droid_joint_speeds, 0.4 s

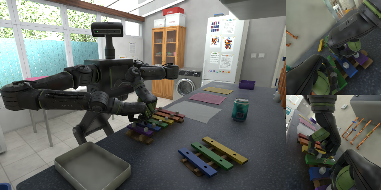R joints 64 78 -73 121 111 -22 -32, 444 -185 52, 29 40 -87, 51 70 49, 0, tips 21 44 80, 18 45 124, 6 44 75, -10 40 66, -22 39 60. L joints 90 -1 -88 106 48 -95 94, 408 -129 51, 8 -2 -100, -98 18 -9, 3, tips 18 -34 106, 18 -59 108, 7 -45 63, -10 -42 56, -22 -42 51. Torso joints 368. Base. Camera 813 -672 352, -60 75 -28, 79 62 0

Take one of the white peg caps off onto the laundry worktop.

[0.00, 0.00, 0.00, 0.00, 0.00, 0.00, 0.00, 1.00, 0.000, 0.000, 0.000, -0.003, 0.007, 0.003, 0.000, 0.000, 0.000, 0.000, 0.000, 0.000, 0.000, 0.000, 0.000, 0.04, 0.00, 0.05, 0.00, 0.05, -0.03, -0.03, 1.00, 0.000, 0.000, 0.000, 0.000, 0.000, 0.000, 0.000, 0.000, 0.000, 0.000, 0.000, 0.000, 0.000, 0.000, 0.000, 0.000, 0.000, 0.000, 0.000]
